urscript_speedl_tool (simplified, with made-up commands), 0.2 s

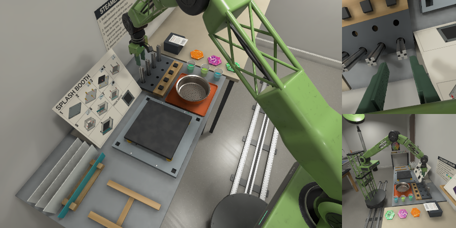R -152 762 819, 0 100 -1, -42 -1 -91, 38. Base. Camera 938, 1 84 54, 100 -2 0

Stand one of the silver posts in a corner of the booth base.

speedl(in_tool([-0.001, 0.005, 0.056, 0.00, 0.00, 0.00]), a=5)
rq_move(161)
set_base([0.000, 0.000, 0.00])
